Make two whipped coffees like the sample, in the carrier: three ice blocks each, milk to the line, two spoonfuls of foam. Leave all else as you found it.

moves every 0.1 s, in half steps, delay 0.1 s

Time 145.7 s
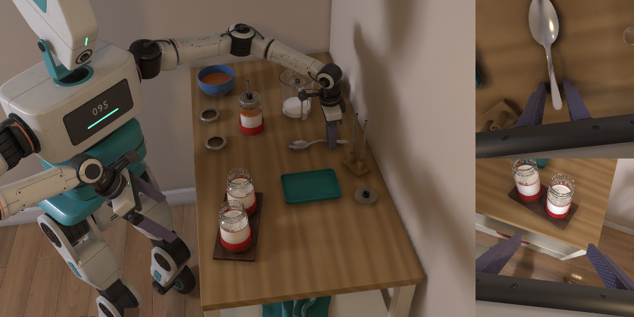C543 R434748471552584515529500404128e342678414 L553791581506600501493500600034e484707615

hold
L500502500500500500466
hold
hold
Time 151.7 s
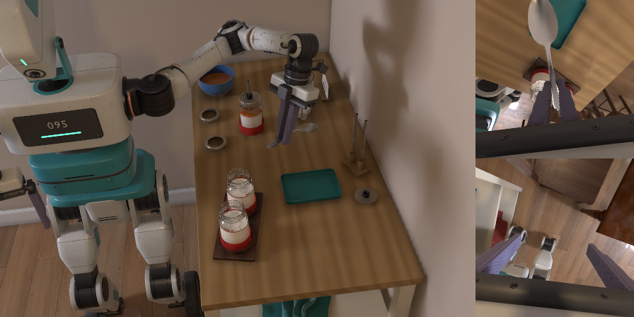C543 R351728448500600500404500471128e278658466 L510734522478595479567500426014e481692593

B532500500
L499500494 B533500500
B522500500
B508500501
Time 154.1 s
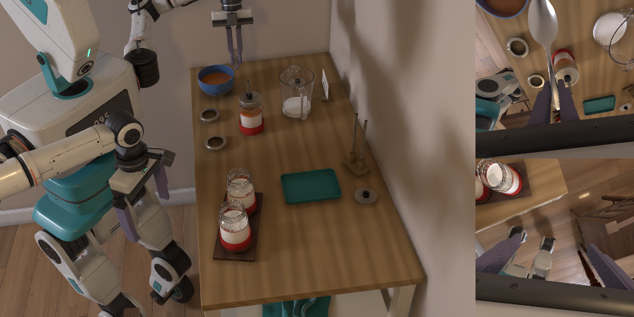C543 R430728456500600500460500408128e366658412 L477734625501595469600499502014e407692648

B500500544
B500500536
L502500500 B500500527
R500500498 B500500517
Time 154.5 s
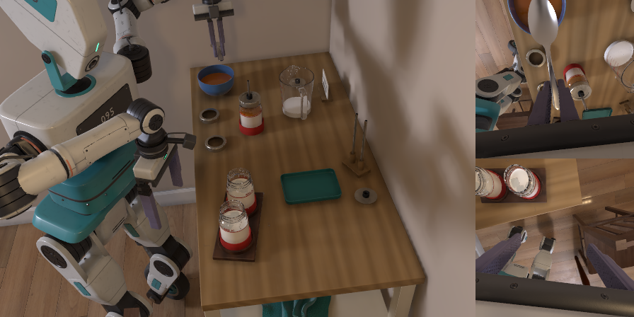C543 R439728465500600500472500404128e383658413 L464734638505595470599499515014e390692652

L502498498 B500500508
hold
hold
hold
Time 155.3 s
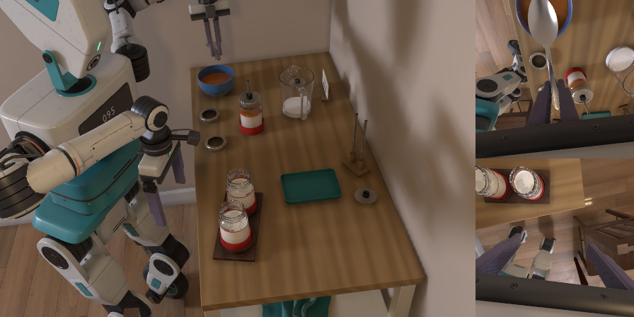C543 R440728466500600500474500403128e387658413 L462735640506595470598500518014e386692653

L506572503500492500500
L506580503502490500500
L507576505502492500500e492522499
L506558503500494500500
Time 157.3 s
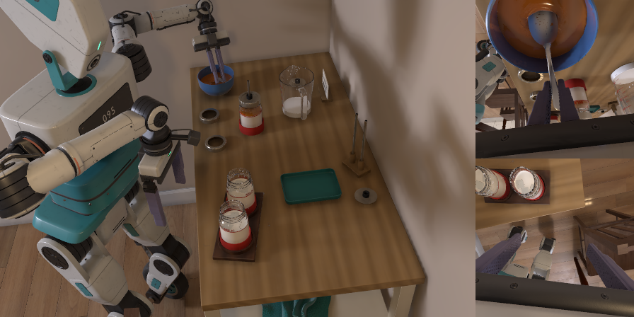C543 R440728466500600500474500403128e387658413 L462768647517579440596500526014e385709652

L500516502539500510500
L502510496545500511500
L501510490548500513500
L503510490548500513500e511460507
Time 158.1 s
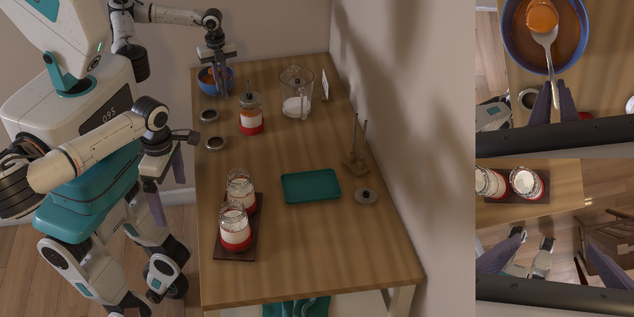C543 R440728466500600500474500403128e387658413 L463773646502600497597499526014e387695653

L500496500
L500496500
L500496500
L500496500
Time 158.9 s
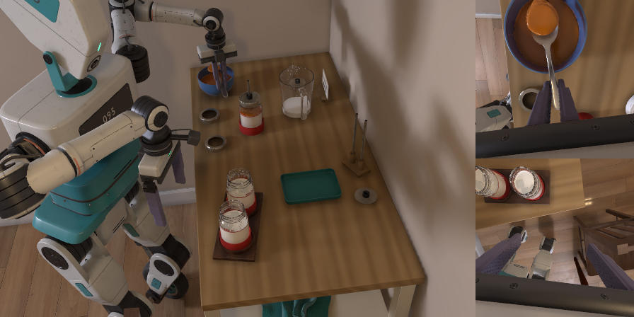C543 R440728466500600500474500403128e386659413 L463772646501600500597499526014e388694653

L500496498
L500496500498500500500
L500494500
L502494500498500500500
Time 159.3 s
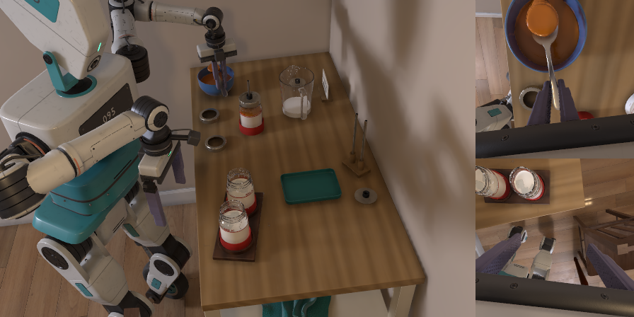C543 R440728466500600500474500403128e386659413 L463771645501600499597500526014e388694653

L500494500498500498500
L500494500496500498500
L500494498
L502494500498500500500
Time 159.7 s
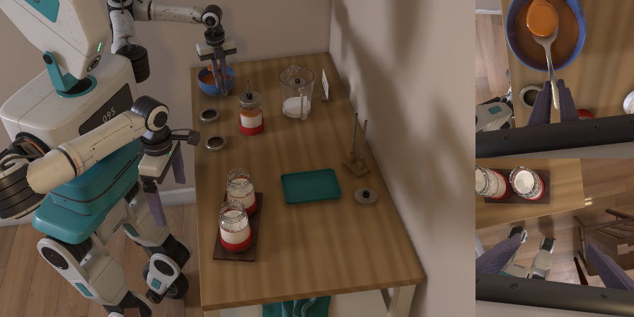C543 R440728466500600500474500403128e386659413 L463770645502600496597499526014e387694653

L502496500498500500500
L500496498
L500496498
L500496500
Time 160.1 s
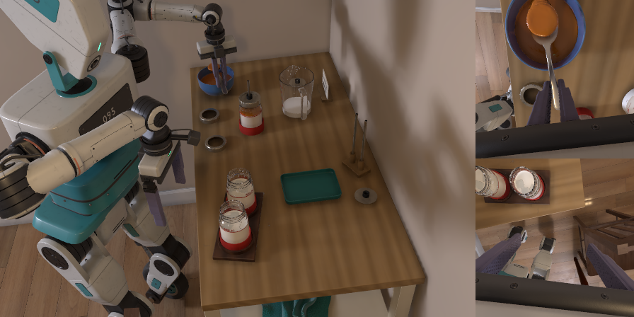C543 R440728466500600500474500403128e386659413 L463769645502600495597500526014e387694653

L500496500
L500496500
L500496500
hold
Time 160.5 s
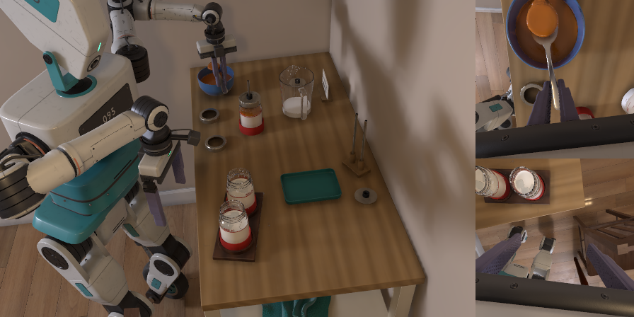C543 R440728466500600500474500403128e386659413 L463768645501600495597500526014e387694653

L500498500
hold
hold
hold
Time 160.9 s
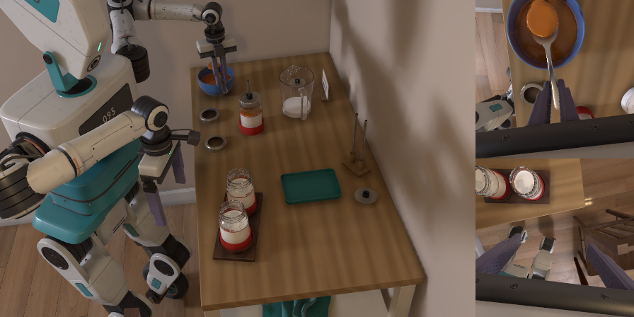C543 R440728466500600500474500403128e386659413 L463767645502600495597500526014e387694653

hold
hold
hold
R491500491 L501492492
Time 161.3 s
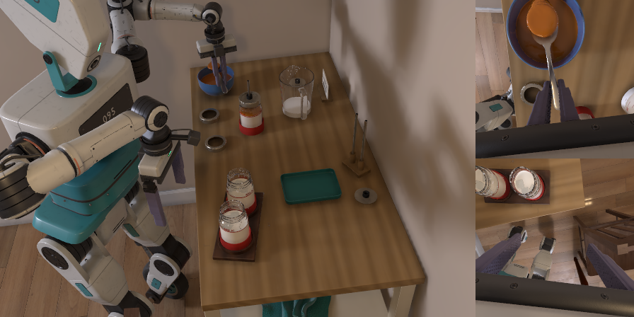C543 R440728466500600500474500403128e386659413 L463767645502600495597500526014e387694653

R480500480 L502484484
R464500463 L505472469500502500500e508504503
R451500451 L507460453500504500500
R444500445 L514448436500506500500
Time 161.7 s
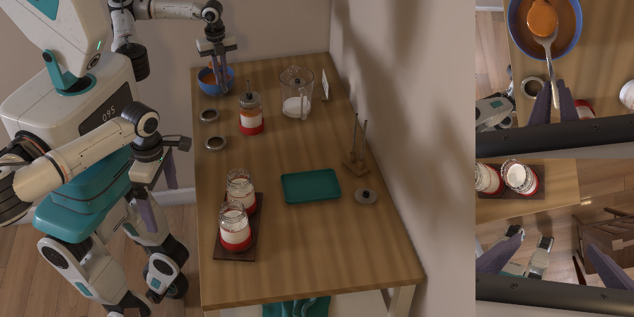C543 R434728460500600500474500403128e381659410 L464763640502600495597499525014e388694653

R446502445 L516444422500506500500
R460500460 L519446412498508500500
R475500476 L522456405498510500500e571502507
R489500489e482504500 L526470401498510500500e585506505
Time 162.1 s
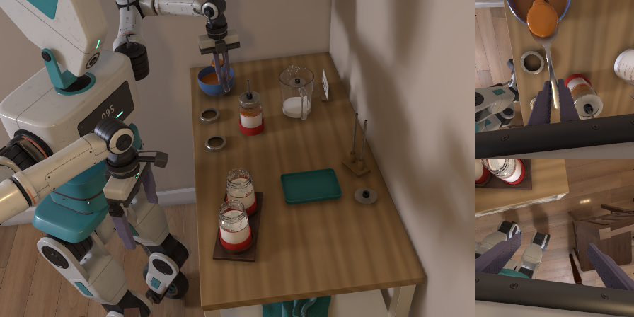C543 R424728450500600500475500403128e367664402 L468751622502600495598499520014e396692655

L528482397498510500500e595508500
R500498500 L525492393498510500500
L523498391500510500500
L515500392500512500500
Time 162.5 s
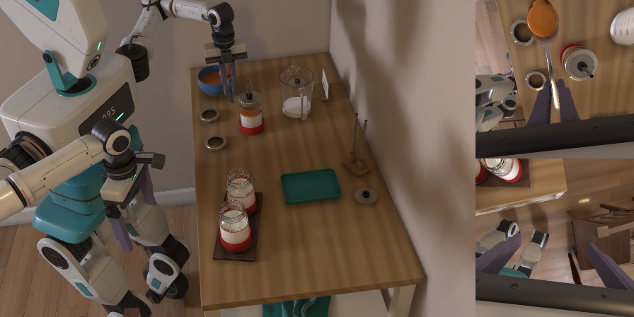C543 R423728449500600500475500403128e365664402 L473748599501600495599500512014e417693655

L509500393498512500500
L503498391498512500500
L501498389498512500500
L499500392500512500500
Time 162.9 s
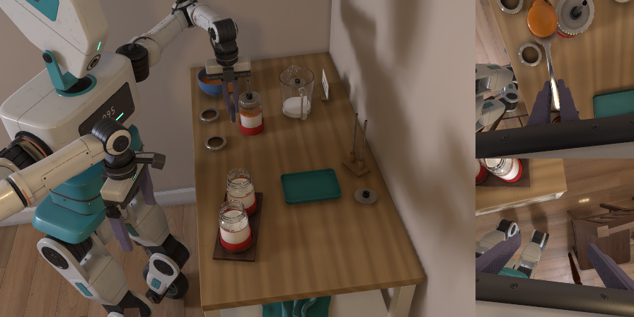C543 R423728449500600500474500403128e365664402 L475747575500600495600500503014e442696647

L497500392500512500500
L493498390498512498500e591510410
L493498390498512498500e581504403
L493498390500512500500e574504394
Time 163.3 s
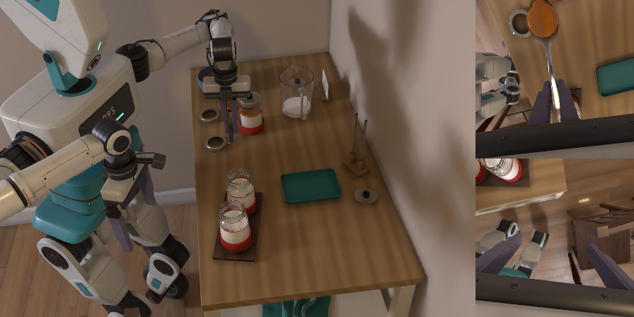C543 R423728449500600500474500403128e365664402 L474747550500600495600499494014e465701629

L493500390500512500500e563504389
L493500390498512500500e547498393
Re500498498 L491498390498512500500e536482398
L491500390498512498500e530478398
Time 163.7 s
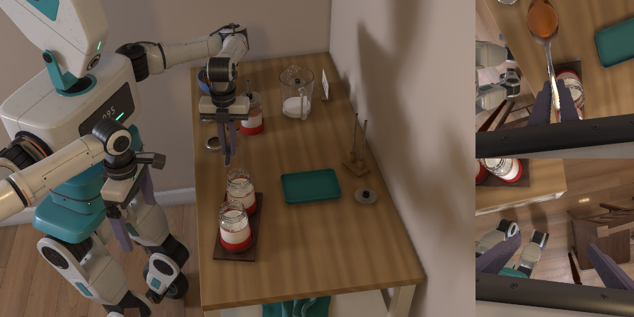C543 R423728449500600500474500403128e365664402 L472747526499600495599500485014e480701604

L493500394498512498500e518488398
L494498402498512500500
L493500416498510500500
L495500434498508498500
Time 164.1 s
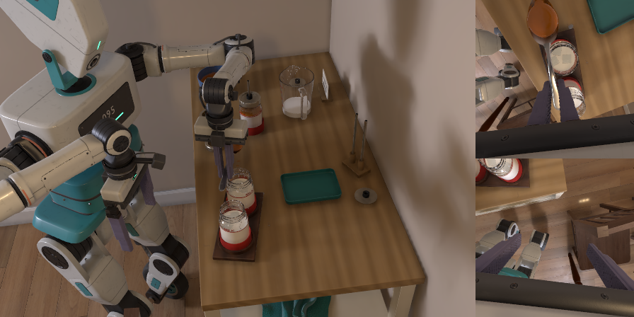C543 R423728449500600500474500403128e365664402 L471747504499600495597500476014e484697581

L497500448
R500500500 L497500456500504500500
L498500458500506500500
L498504458
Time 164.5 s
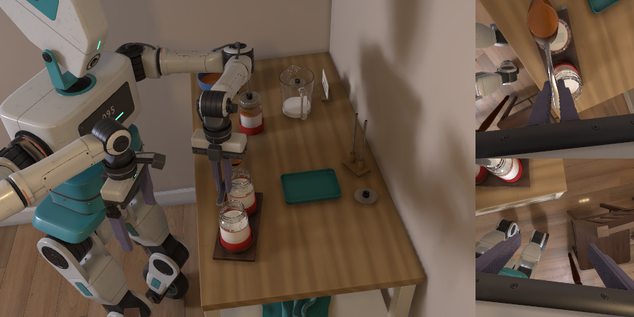C543 R423728449500600500475500403128e365664402 L470747492499600495596500472014e484697568

L498506460500504500500
L499510470500504500500
L500512482
hold
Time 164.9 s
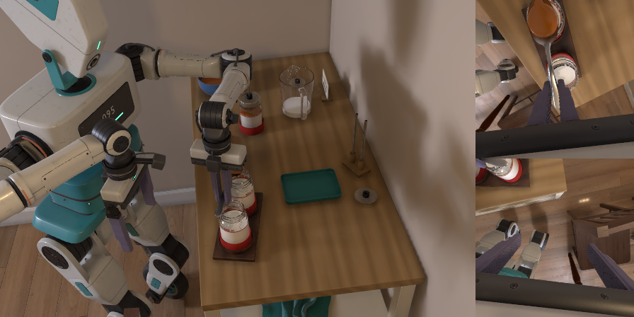C543 R423728449500600500474500403128e365664402 L469749484499600495595500469014e482697560

hold
hold
hold
hold
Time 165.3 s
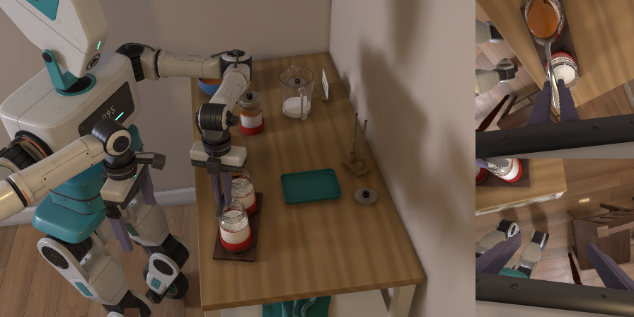C543 R423728449500600500474500403128e365664402 L469749484499600495595500470014e482697560

L500500500
hold
L500498500496500500500
L498494500490502503500
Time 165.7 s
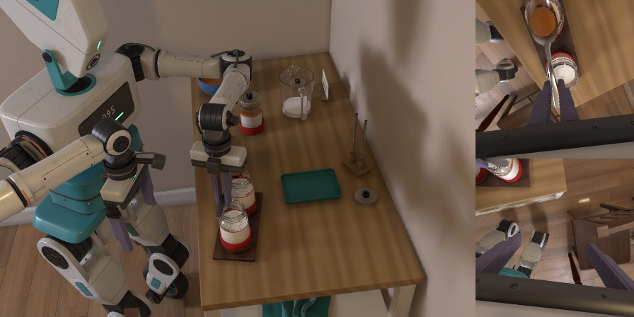C543 R423728449500600500474500403128e365664402 L469749484499600495595500470014e482697560

L500486502484502506500
L500482504479500508500
L501476506471500511500
L501472506465500512500
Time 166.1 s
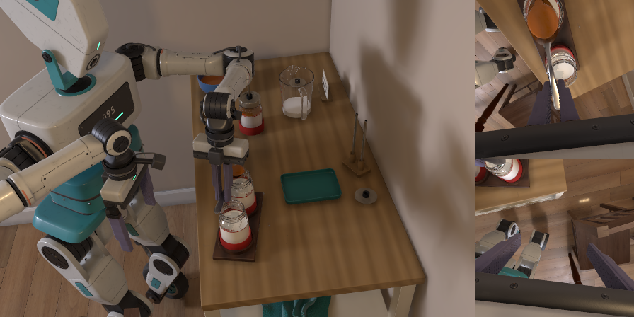C543 R423728449500600500474500403128e365664401 L469746484494598480595500469014e483699567

L501468506461500512500
L501468508459500514500
L506472516459500514500
L508476523459502514500
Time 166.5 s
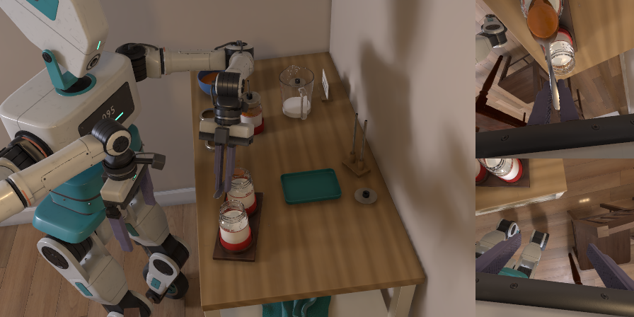C543 R423728449500600500474500403128e365664401 L470739486485586452595499469014e483706586

L509478527459502514500
L509480529459500514500
L509480531459500514500
L509478533459500514500
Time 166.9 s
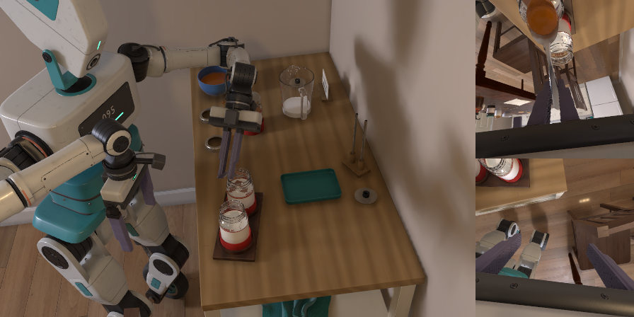C543 R423728449500600500474500403128e365664401 L472735492477565428595500469014e476715608

L509478533461500514500
L511480531463502512500
L511484525469502509500
L508486519477500508500
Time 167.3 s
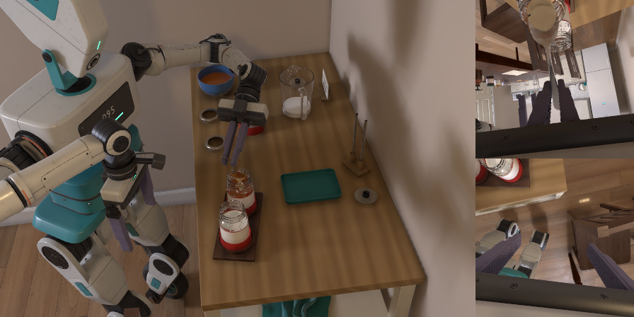C543 R423728449500600500474500403128e365664401 L474730500471539412595500469014e465720624

L503490514484500506500
L503496508490500503500
hold
L500500500
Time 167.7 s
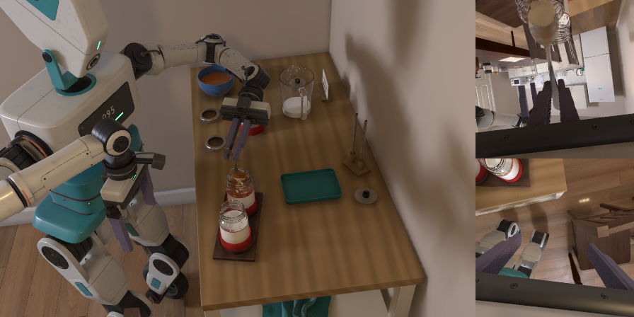C543 R423728449500600500474500403128e365664401 L475728502470528409595500469014e460722629

hold
hold
hold
L500498500
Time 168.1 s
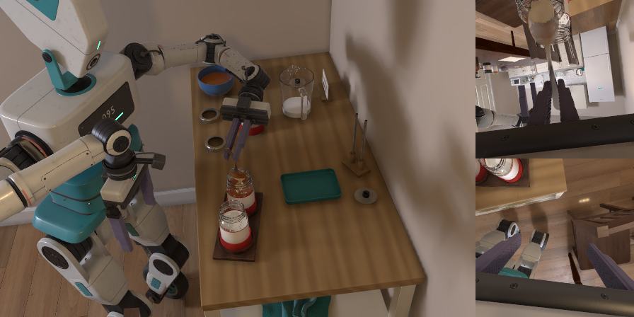C543 R423728449500600500474500403128e365664402 L475728502470528409595500469014e460722629

L500494500
L500492500
L500500500
L500508500
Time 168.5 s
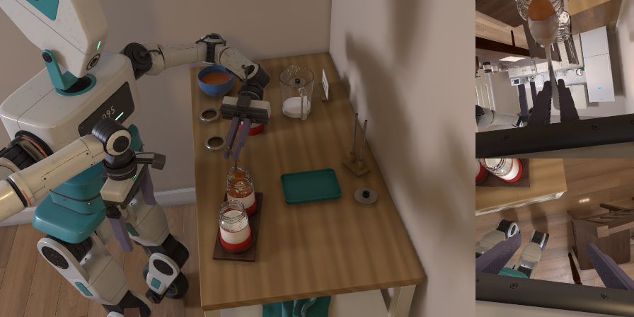C543 R423728449500600500474500403128e365664402 L475727502470528409595500469014e460722629

L500502500
L500494500
L500498500
L500506500
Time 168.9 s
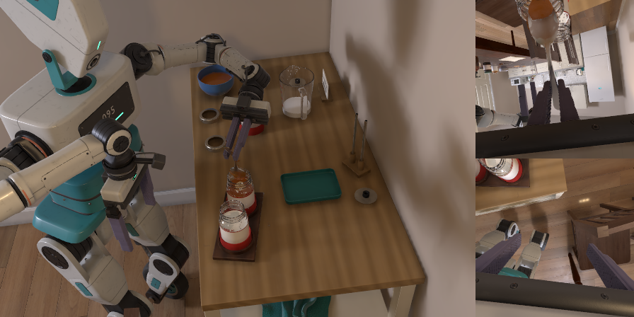C543 R423728449500600500474500403128e365664402 L475727502470528409595500469014e460722629

L500502500
L500494500
L498498500
L500506502
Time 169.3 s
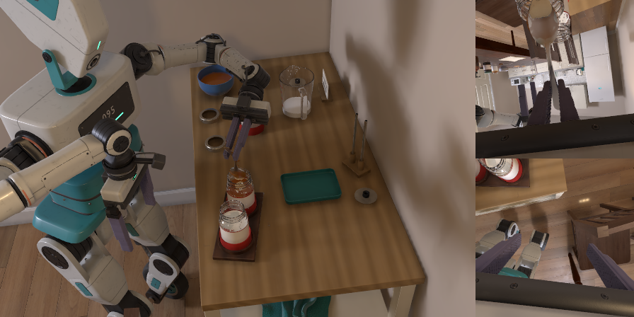C543 R423728449500600500474500403128e365664402 L475727502470528409595500469014e460722629

L500500502
L500494500
L500500498
L500508500
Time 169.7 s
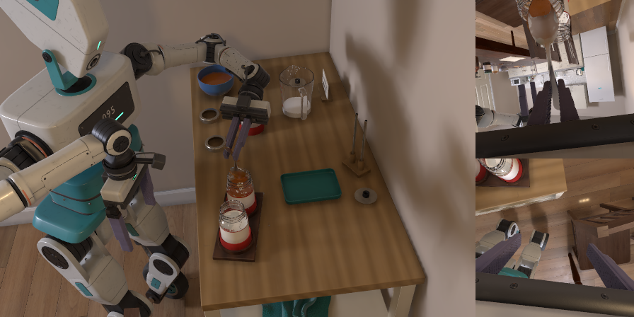C543 R423728449500600500474500403128e365664402 L475727502470528409595500469014e460722629

hold
L500500500
hold
hold
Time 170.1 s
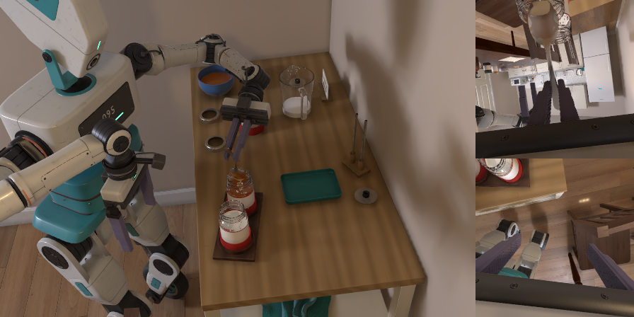C543 R423728449500600500474500403128e365664402 L475728502470528409595500469014e460722629

hold
hold
hold
hold
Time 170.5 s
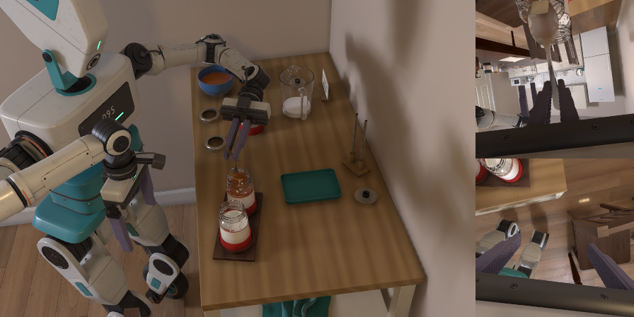C543 R423728449500600500474500403128e365664402 L475728502470528409595500469014e460722629

hold
hold
hold
hold
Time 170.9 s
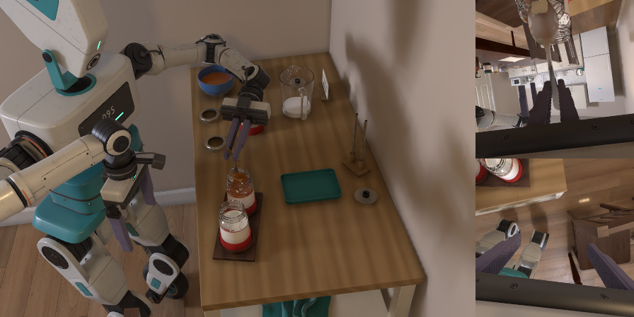C543 R423728449500600500474500403128e365664402 L475728502470528409595500469014e460722629

hold
hold
hold
hold
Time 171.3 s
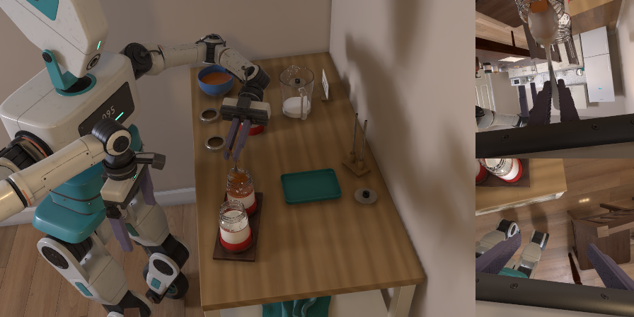C543 R423728449500600500474500403128e365664402 L475728502470528409595500469014e460722629

hold
hold
hold
hold
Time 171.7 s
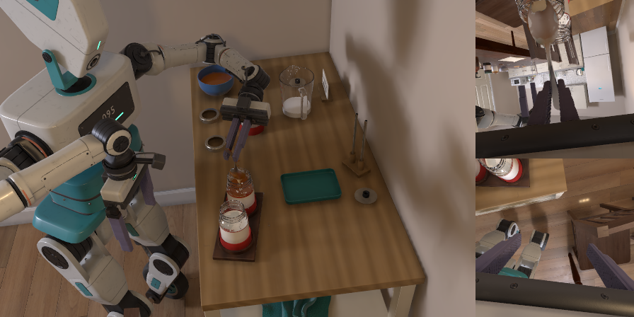C543 R423728449500600500474500403128e365664402 L475728502470528409595500469014e460722629

hold
hold
hold
hold
